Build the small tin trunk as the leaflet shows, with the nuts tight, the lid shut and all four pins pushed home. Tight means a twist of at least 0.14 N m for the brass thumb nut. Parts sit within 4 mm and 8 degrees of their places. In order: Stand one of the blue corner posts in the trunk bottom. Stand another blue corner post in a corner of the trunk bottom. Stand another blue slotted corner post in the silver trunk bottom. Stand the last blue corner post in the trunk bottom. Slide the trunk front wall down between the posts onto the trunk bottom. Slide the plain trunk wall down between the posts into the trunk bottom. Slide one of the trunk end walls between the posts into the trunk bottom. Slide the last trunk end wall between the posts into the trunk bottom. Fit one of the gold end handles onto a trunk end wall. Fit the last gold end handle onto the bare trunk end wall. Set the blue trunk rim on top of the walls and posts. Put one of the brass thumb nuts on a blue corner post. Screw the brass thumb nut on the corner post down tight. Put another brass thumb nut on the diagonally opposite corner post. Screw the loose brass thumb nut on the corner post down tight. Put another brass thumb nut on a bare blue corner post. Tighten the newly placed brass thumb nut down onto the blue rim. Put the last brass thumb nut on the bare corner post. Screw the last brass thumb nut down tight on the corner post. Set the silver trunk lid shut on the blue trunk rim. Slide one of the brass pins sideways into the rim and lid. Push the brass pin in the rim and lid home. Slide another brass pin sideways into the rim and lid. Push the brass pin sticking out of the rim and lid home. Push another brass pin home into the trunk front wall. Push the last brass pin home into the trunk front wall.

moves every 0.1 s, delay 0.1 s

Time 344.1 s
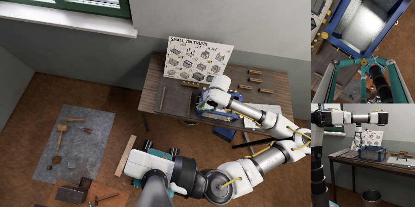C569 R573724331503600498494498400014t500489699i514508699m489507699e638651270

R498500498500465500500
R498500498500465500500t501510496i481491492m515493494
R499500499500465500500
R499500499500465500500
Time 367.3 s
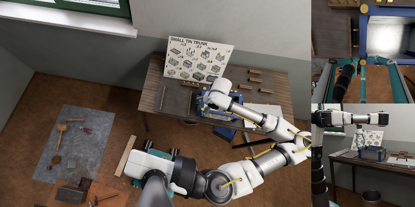C569 R573727330500600500577500436025t500481699i516510700m484509700e639652267

R498499499500544500500t500501500i495497500m505497500
R498499500500560499500t500504498i496498498m504497498
R498499499500567500500t500509497i490495496m509493496
R499499500500569500500t500513496i486493494m512489494e501501497
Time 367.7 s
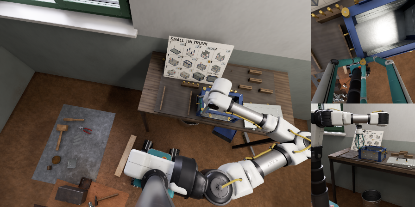C569 R573727330500600500543500410017t500484700i513507700m489509700e639652267

R499499500500569500500t500511497i487494495m510490495
R499498499500569500500m510489495
R499498499500570500500e500501498
R499498499500570500500
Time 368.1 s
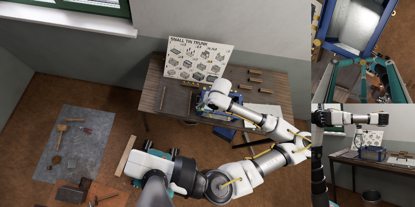C569 R573727330500600500463500407015t500486699i511507699m489508700e639653267

R499498500500570499500
R499498500500570499500e502499497
R499498500500570500500
R499498500500570500500i488492495m511487494
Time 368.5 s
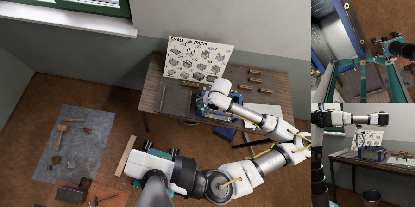C569 R573727330500600500406500466015t500486699i511508699m489508700e639653267

R499498499500569500500t500512496i486491494m513486493
R499498499500569500500t500513495i484490493m515485492e501500497
R499498499500570500500t500514495
R499498499500570500500m515485492
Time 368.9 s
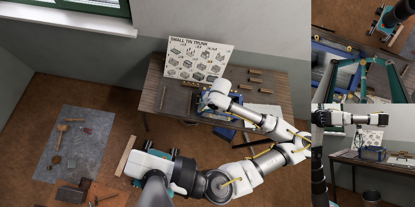C569 R573727330500600500412500547014t500486699i511507699m489508699e639654267

R499498499500570500500i484489493m515484492
R499498499500570500500e501500497
R499498499500570500500
R499498499500570500500
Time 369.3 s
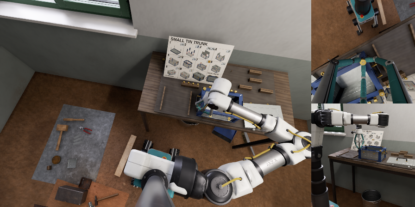C569 R573727330500600500476500597014t500486699i511507699m489508699e639654267

R499498499500569500500
R499498499500569499500e502499497
R499498499500569499500t500509497i489494496m509487495
R498498499500570500500t500510497i488493496m510487495
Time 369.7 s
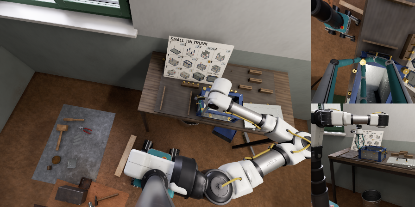C569 R573727330500600500556500583014t500486699i512507699m489508699e639654267

R499498498501570500500t500512496i486492494m511485494
R499498498501570500500t500511496i489493495m510487494e501501496
R498498498500566500500t500511497i490494496m510488495
R498498499500546500500t500512496i488493495m511487494
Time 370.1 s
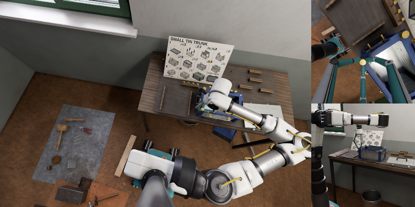C569 R573727330500600500599500514015t500485699i511507699m489507699e639655267

R498498499500524500500t500511497i490494496m509488495
Rt500512496i488492495m511487494
Rt500511497i490494496m509488495
hold
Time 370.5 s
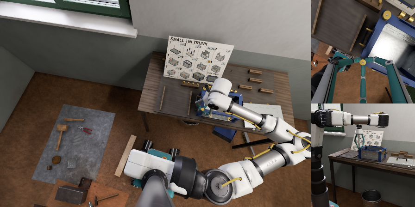C569 R573727330500600500596500473015t500485699i511507699m488507699e639655267

Rt500508497i493495497m507491496
R498498499500498500500t500503499i497498499m502497499
R498498499500493500500t500499500i501500500m499500500
R498498499500476500500t500499500i501500500m499500500
R498498499500456500500t500498500i501501500m499501500
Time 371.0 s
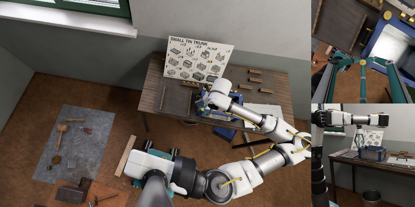C569 R573727330500600500597500476017t500484699i512508700m487508700e639655267

R498498499500440500500t500498500i502501500m498501500e501498497
R498499499500433500500t500497500m498501500
R499499500500431499500t500499500m498501500
R499499500500431500500i502501500m498501500e502498496
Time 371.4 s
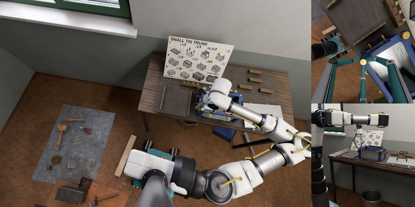C569 R573727330500600500593500536022t500482699i514509700m485509700e639654267

R499499500500431500500
R499499499500431500500t500499500
R498499499500430500500
R498499499500430500500e502498496
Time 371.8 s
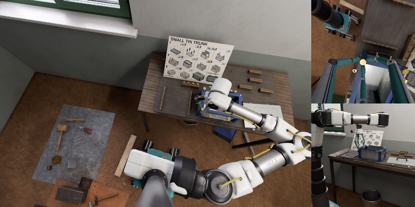C569 R573727330500600500536500593025t500481699i516510700m484509700e639654267

R498499499500430500500
R499499499500431499500
R499498499500431499500
R499498500500431500500e500498499
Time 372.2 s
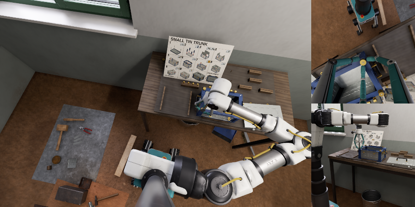C569 R573728330500600500455500589026t500480699i516510700m483510700e639654267

R499499500500430500500
R499499500500430500500
R499499499500430500500
R498499499500430500500e502498496
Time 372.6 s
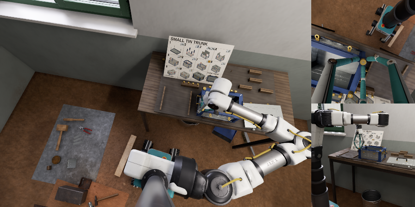C569 R573727330500600500404500526026t500480699i516510700m483510700e639653267

R498499499500430500500
R498499499500431499500
R499499499500431499500
R499499499500431500500e501498497
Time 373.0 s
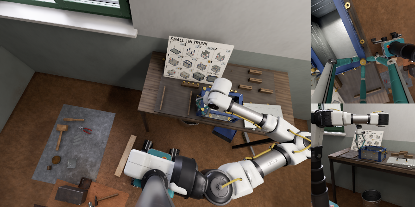C569 R573727330500600500416500446026t500480699i516510700m483510700e639653267

R499499500500430500500
R499499499500430500500
R498498499500430500500
R498498499500430500500e501499497
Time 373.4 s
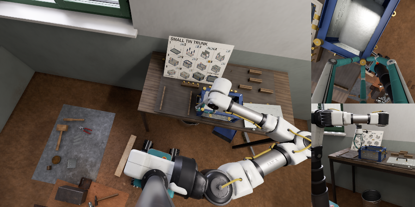C569 R573727330500600500484500401026t500480699i516510700m483510700e639652267

R499499500500431500500
R499499500500434500500
R499499499500454500500
R499499499500476500500
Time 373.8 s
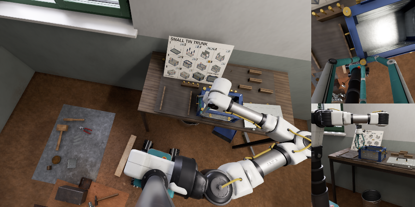C569 R573727330500600500562500421026t500480699i516510700m483510700e639652267

hold
hold
hold
R498499500500502500500t500503500i497498500m503498500
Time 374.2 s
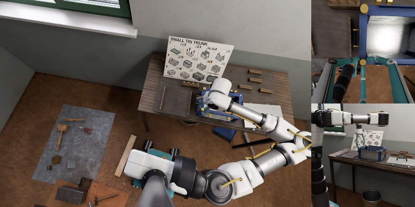C569 R573727330500600500577500436026t500480699i516510700m483510700e639653267

R498499500500506500500t500508500i495497500m505497500
R498499499501522500500t500505500i495497500e500498498
R499499499501539500500t500501500i495497500m505497500
R499499499500553500500t500505498i493496497m507496497
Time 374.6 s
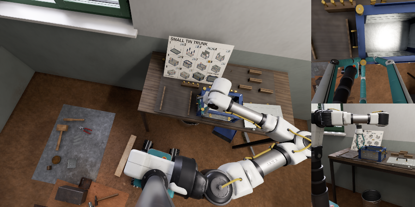C569 R573727330500600500567500426018t500485700i513507700m487508700e639652267

R499499499500559500500t500513495i483492493m516489493
R498499500500562500500t500522491i473488487m524483487
R498498500500562500500t500522491i472486487m525481487e501500497
R498498499500562500500t500521492
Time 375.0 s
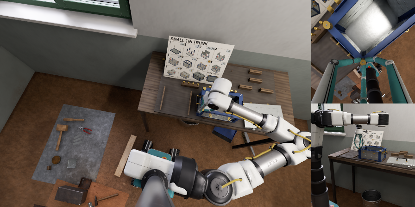C569 R573727330500600500503500400014t500487698i511507699m490509699e639652267

R498498499500561500500m524480487
R498498499500558500500
R498498500500553500500e502499496
R499498500500550500500
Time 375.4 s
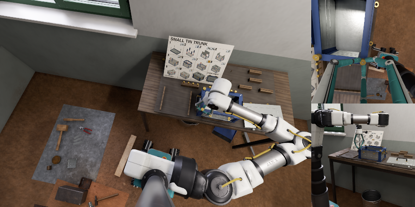C569 R573727330500600500436500423014t500487698i511507699m490508699e639653267

R499498500500549499500m523479487
R499498500500549499500
R499498500500548500500
R499498500500548500500e502499496
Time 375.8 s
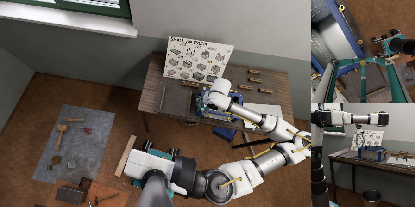C569 R573728330500600500404500471014t500487698i511507699m489508699e639653268

R499498500501548500500
R499498500500548500500
R499498499500548500500m523478487
R499498499500549500500
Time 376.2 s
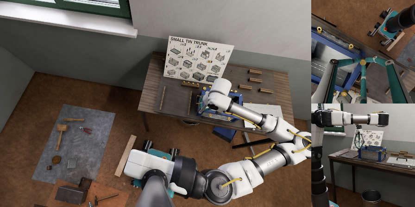C569 R573727330500600500404500528014t500487698i511507699m489508699e639653267

R499498499500549499500
R499498499500548500500e501498497
R499498499500548500500
R499498499500548500500i473486487m523477486
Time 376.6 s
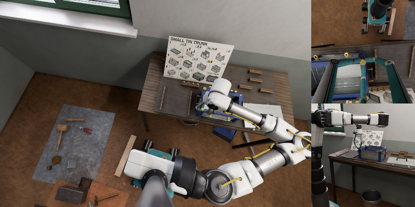C569 R573727330500600500435500576014t500487698i511507699m489508699e639654267

R499498499500548500500
R499498499500548500500
R499498499500548500500
R499498499500549500500e502499496
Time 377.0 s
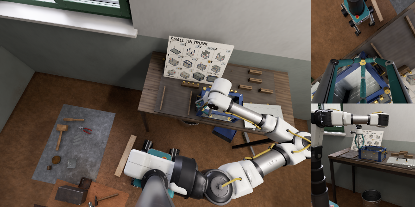C569 R573727330500600500488500599014t500487698i510507699m488507699e639654267

R499498499500549500500i475485488
R499498499500549500500
R499498499500548500500
R499498498500548500500
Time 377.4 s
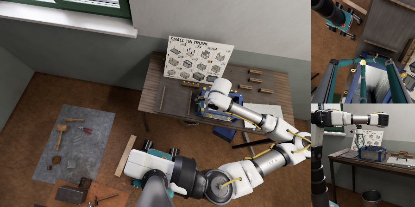C569 R573727330500600500545500589014t500486698i511506699m489507699e639654267

R498498498500548500500m522476487e501500497
R498498499500548500500i472488487m521475487
R498498499500547500500m519474487
R498498499500538500500
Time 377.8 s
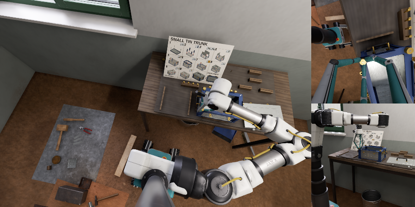C569 R573728330500600500586500551014t500486699i512504699m491509699e639655267

R498498499500528500500i471491487m518473487
R498499499500497500500
Ri469494487m516470487
hold
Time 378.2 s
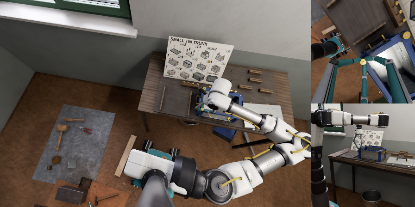C569 R573728330500600500595500531014t500486699i513504699m492509699e639655267

Rm516469487
hold
R498499499500499500500t501517494i477492491m516478490
R498498499500493500500t500506498i490498497m505491497
R498498499500486500500t500499500i501500500m499500500
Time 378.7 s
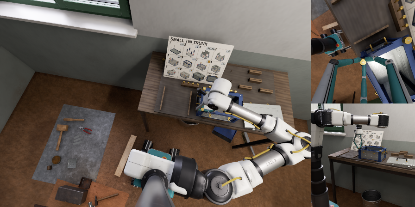C569 R573728330500600500593500537014t500486699i513505699m491509699e639655267

R498498499500486500500t500499500i501501500m499500500
Rt500498500i501501500m499500500
Rt500498500i501500500m499500500
Rt500497500i502500500m498501500
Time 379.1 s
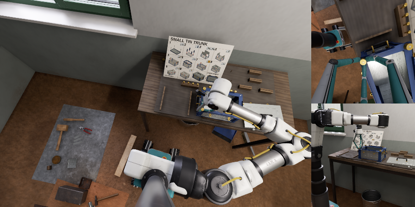C569 R573728330500600500587500550019t500484699i515507699m489510699e639655267

R499499500t500499500
hold
Ri501502500m497500500
R499498499t500499501m496499500
R499492499
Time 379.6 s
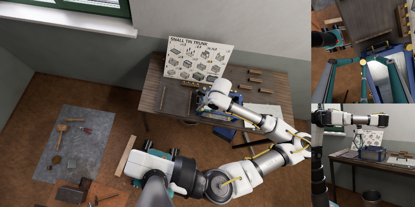C569 R573728331500600500587500550023t500482699i517507699m487511699e639656267

R499483499t500499500i500501500
R499477499i500501500
R498476499i500501500
R498482499i500501500m499500500
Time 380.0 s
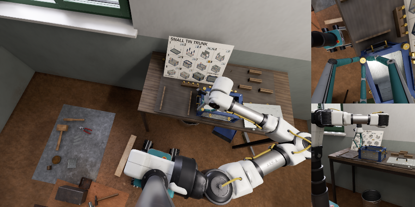C569 R573723330500600500587500550026t500481699i517509699m484510699e639654267

hold
hold
hold
hold
B507504505
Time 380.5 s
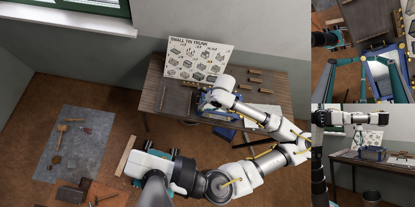C569 R573719330500600500587500550026t500481699i517510700m483510699e639652267

B520512514
B533520523
B539525528
B537523526
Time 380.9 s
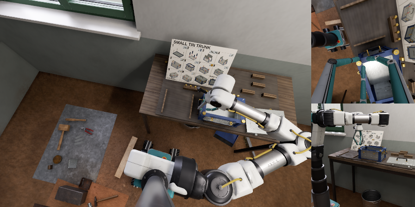C568 R571719332499600501587500550026t500481699i517510700m483510699e636652270

B527517519
B513507509
R504498494
hold
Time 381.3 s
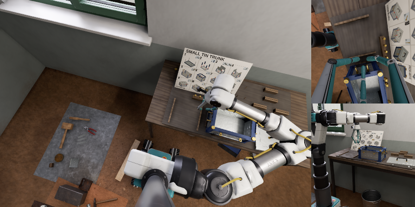C569 R574719329500600499587500550026t500481699i517510700m483510699e641652265

hold
hold
hold
hold
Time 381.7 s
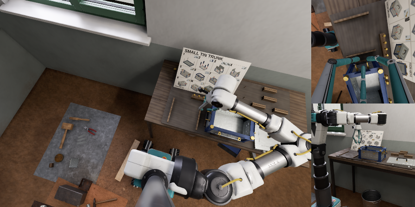C569 R574719330499600500587501550026t500481699i517510700m483510699e639652266

hold
hold
hold
hold
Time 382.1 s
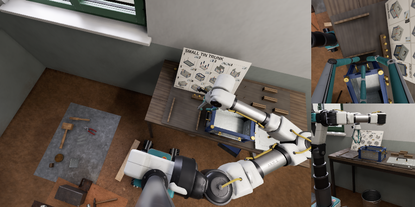C569 R573719330500600500587500550026t500481699i517510700m483510699e639652267

R489500502501498498500
R477501506502495497500
R462503511503491494500
R453504515504489493500
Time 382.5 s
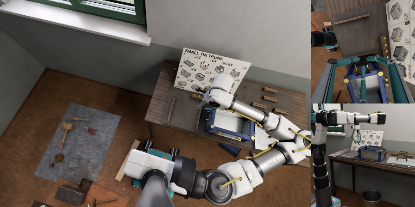C569 R570719331501600501586499552026t500481699i517510700m483510699e637652271

R444506517505487491500
R439506519506486491500e460502559
R436507521506486490500e451500562
R437507524506485490500
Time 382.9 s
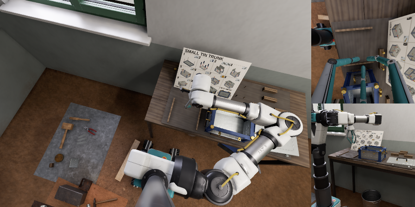C569 R553721337510599507576488563026t500481699i517510700m483510699e626653290

R439510528506485490500
R444511532506486490500
R450513536505487491500
R457514541505488492500
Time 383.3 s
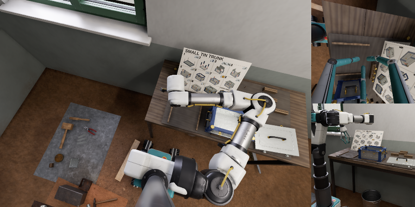C569 R534725347520597516562474574026t500481699i517510700m483510699e606654310

R465516546504488492500e454502525
R471518550504489493500e459501520
R480519554503490493500
R486520557503491494500
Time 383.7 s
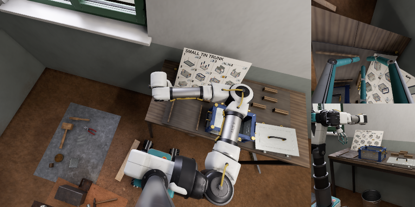C569 R521730363527593524548465581026t500481699i517510700m483510699e589655320

R492521560503493494500
R495521561503493495500
R499521561502494495500e470508507
R504519561502494496500e470507507
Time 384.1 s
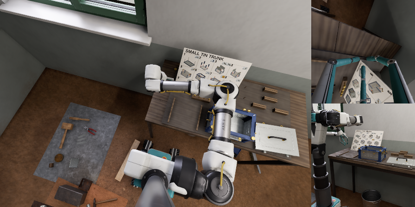C569 R518738384532590529537460584026t500481699i517510700m483510699e576658324

R513516560502496496500e475507504
R520513559502497497500e479509502
R528510555502498499500e484509502
R532507551
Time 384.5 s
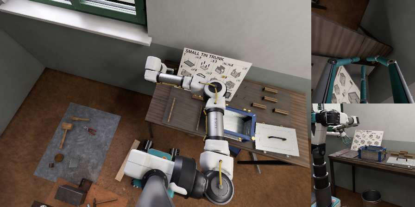C569 R522744406535588531531458585026t500481699i517510700m483510699e566660326

R532505543501499500500
R528503536
R521502526
R514500519
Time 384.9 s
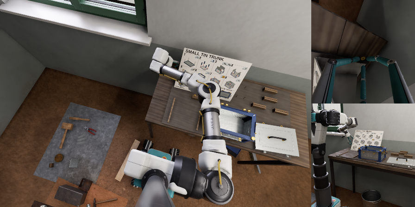C569 R533747422535588532530457586026t500481699i517510700m483510699e561663326

R507499510
hold
hold
hold
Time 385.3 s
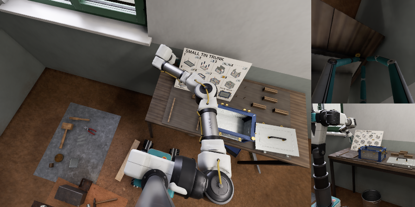C569 R537747427535588532529457585026t500481699i517510700m483510699e559664326

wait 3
R504504503
R508509506500500501500
R509513506
R506512504
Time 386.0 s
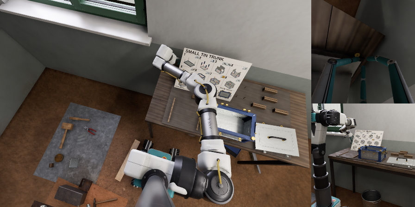C569 R538748429534588533529457585026t500481699i517510700m483510699e558666326

R503508501
hold
hold
hold
